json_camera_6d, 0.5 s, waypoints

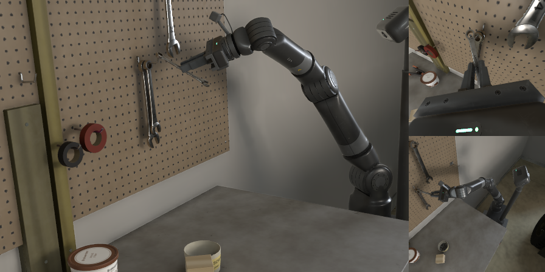R -52 -193 1367, -90 34 26, 4 -53 85, 12. Camera 619, -5 -97 -24
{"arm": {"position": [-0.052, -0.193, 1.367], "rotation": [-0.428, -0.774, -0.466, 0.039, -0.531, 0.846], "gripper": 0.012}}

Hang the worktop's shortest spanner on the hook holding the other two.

{"arm": {"position": [-0.087, -0.149, 1.391], "rotation": [-0.019, -0.774, -0.633, 0.314, -0.605, 0.732], "gripper": 0.000}}
